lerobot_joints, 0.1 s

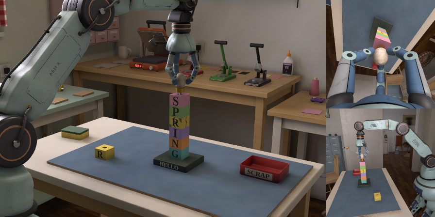R joints 14 30 55 2 88 -1, 562 -138 297, 0 0 -100, 97 -22 0, 31, tips 0 -24 146, 20 12 146, -21 12 146. Torso joints 266. Base. Camera -663 -801 586, 83 49 -27, 51 -86 1
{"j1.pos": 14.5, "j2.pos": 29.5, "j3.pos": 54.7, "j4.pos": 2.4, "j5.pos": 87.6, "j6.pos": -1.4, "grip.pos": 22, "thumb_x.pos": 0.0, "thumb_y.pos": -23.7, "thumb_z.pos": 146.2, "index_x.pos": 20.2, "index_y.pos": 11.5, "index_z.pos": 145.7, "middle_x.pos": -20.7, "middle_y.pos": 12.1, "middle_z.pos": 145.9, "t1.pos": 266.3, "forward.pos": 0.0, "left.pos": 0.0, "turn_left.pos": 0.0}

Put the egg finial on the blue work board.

{"j1.pos": 14.5, "j2.pos": 29.6, "j3.pos": 54.5, "j4.pos": 2.4, "j5.pos": 87.9, "j6.pos": -27.0, "grip.pos": 12, "thumb_x.pos": 0.0, "thumb_y.pos": -2.9, "thumb_z.pos": 136.3, "index_x.pos": -4.0, "index_y.pos": -3.1, "index_z.pos": 130.9, "middle_x.pos": 4.8, "middle_y.pos": -3.0, "middle_z.pos": 130.2, "t1.pos": 266.3, "forward.pos": 0.1, "left.pos": 0.3, "turn_left.pos": 0.0}
